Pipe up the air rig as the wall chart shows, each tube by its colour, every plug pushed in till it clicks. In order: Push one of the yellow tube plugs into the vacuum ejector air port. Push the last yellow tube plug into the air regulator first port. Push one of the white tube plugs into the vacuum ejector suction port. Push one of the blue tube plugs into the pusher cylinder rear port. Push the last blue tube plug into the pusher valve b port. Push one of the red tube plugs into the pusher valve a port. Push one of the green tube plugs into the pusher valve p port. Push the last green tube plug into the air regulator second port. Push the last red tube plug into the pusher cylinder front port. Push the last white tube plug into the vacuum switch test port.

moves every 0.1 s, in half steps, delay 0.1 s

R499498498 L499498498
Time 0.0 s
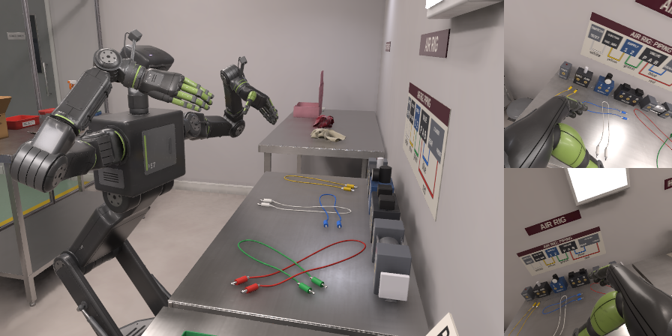C515 R459529524555556562579490439096t515488623i521606624m504606625r487607622l472604602e386557460 L507554622505563422405479477096t515512623i521394624m504394625r487393622l472396602e477579702

R499494498 L499494498
R500482500e500482500 L500482500e500484500
R500466500e500466500 L500464500e500468500
R499452498e503454500 L500452500e500452500
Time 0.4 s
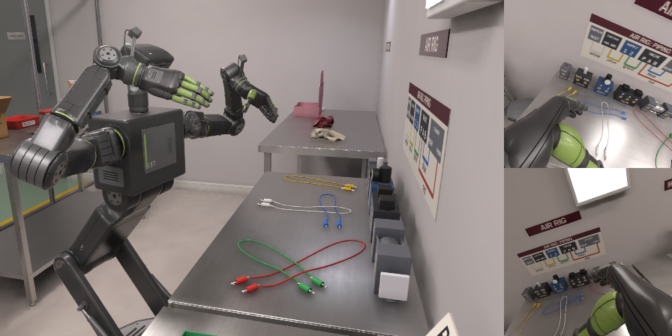C515 R459526524555556562579490439096t515488623i521606624m504606625r487607622l472604602e386556460 L507551622505563422405479477096t515512623i521394624m504394625r487393622l472396602e476577703

R499446498e507450502 L499446498e497444503
R500448500e504452502 L499448498e498446501
R500462500e500462500 L499460498e500462500
R499462498e499462498 L500462500e502464499
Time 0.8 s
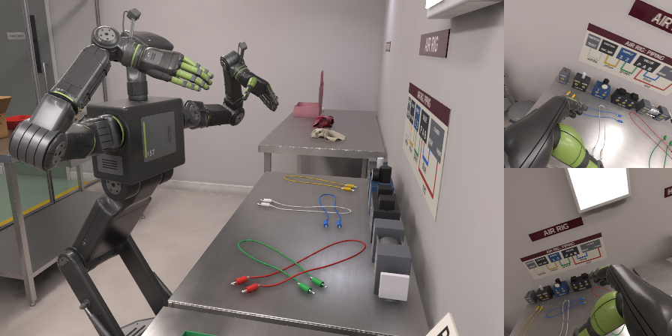C515 R459515524555556562579490439096t515488623i521606624m504606625r487607622l472604602e387545460 L507541622504563422405479477096t515512623i521394624m504394625r487393622l472396602e476565703

R497456500e497458500 L500458500e502462499
R497462500e497462500 L497462500e502464499
R499476498e492472499 L497474500e502480496
hold
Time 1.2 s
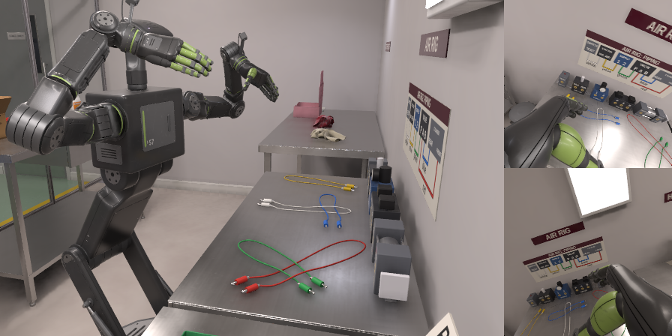C515 R459507524555556562579490439096t515488623i521606624m504606625r487607622l472604602e387537460 L507533622505563422405479477096t515512623i521394624m504394625r487393622l472396602e476557703

hold
hold
hold
hold
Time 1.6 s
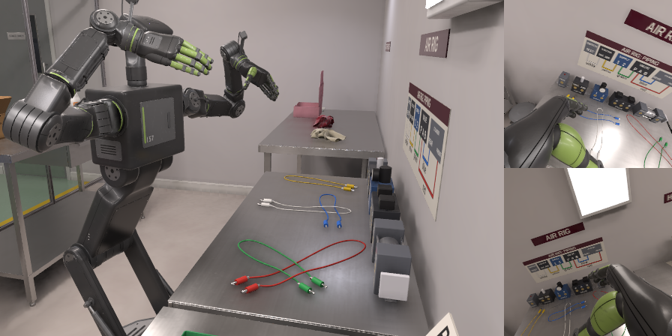C515 R459507524555556562579490439096t515488623i521606624m504606625r487607622l472604602e386535460 L507532622505563422405479477096t515512623i521394624m504394625r487393622l472396602e477557702

hold
Li498500500m500513500r500505501
Li496500500m500539491r500528499l501515506
Li495500500m501555468r501559478l505546502
Lm502544454r502557452l507562477
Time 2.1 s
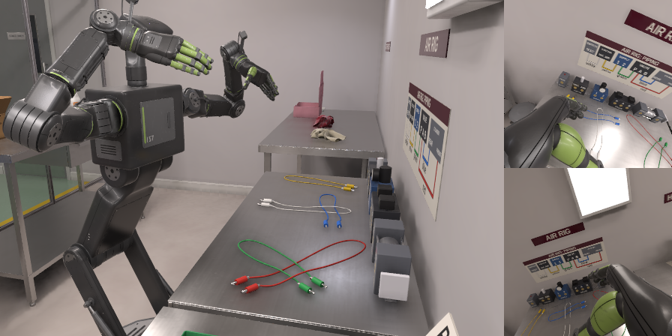C515 R459507524555556562579490439096t515488623i521606624m504606625r487607622l472604602e386535460 L507532622505563422405479477094t515512623i519395624m504413624r487404623l472400604e477557702

Li498500500m502520462r503531449l505544453
Lm501505481r501506469l502515461
Ll500500480
hold
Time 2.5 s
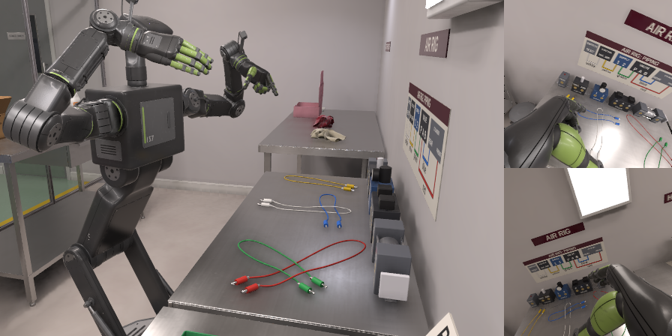C515 R459507524555556562579490439096t515488623i521606624m504606625r487607622l472604602e386535460 L507532622505563422405479477072t515512623i515395624m506456576r490460569l478462566e477557702

L504504499t500491501i500509501l501500497
L520518502t500488501i500511501
L535534504502498499500t500487500i500513499
L551548504504492499500t500490496i500514489
